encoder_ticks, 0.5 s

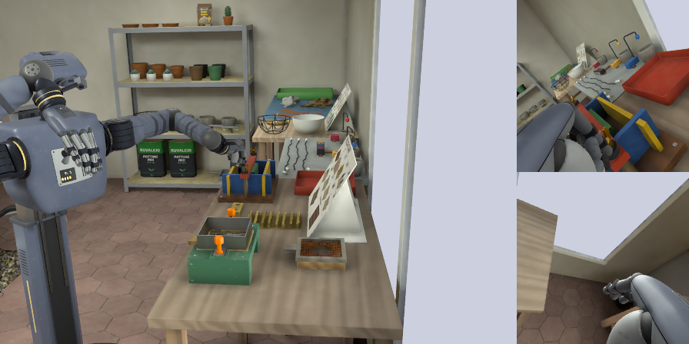R joints 115 52 -72 107 -94 101 -126, 493 -224 394, 0 0 -100, 100 0 0, 96, tips 15 -12 123, 21 106 124, 4 106 125, -13 107 122, -28 104 102. L joints 95 104 -101 127 33 -109 116, 312 612 146, 4 34 -94, 14 -93 -33, 0, tips 22 -44 80, 17 -50 125, 6 -43 75, -10 -41 66, -22 -39 59. Torso joints 678. Base. Camera 1484 -903 704, -56 78 -29, 81 58 -2
3360,2641,1233,3271,977,3194,612,96,15,-12,123,21,106,124,4,106,125,-13,107,122,-28,104,102,3123,3230,901,3492,2425,803,3365,0,22,-44,80,17,-50,125,6,-43,75,-10,-41,66,-22,-39,59,678,0,0,2048

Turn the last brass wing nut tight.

3361,2639,1232,3269,977,3195,612,96,15,-12,123,21,106,124,4,106,125,-13,107,122,-28,104,102,3130,3280,900,3463,2405,861,3311,0,21,-44,80,17,-49,125,6,-43,74,-10,-40,66,-22,-39,59,677,0,0,2048
